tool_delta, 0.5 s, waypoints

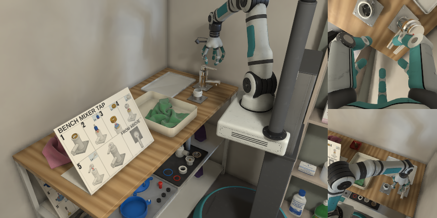R 290 636 1586, 0 100 0, 81 0 58, 76, tips 0 -46 147, 44 -14 147, 27 37 147, -27 37 147, -44 -14 147. Base. Camera 871, 0 53 85, 100 1 0

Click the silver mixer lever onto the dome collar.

done
